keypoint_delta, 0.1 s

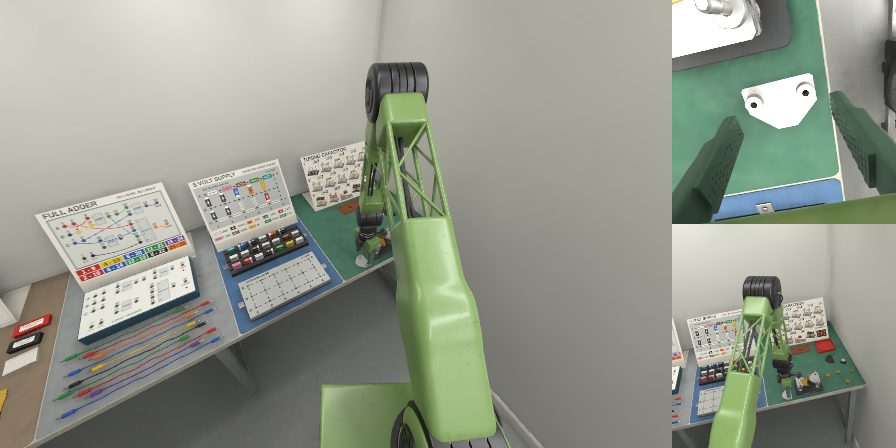R 126 874 713, 0 100 0, 52 0 -86, 76. Base. Head -1 44. Camera 919, 0 69 73, 100 0 0

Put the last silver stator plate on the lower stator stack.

R501506502 E499500
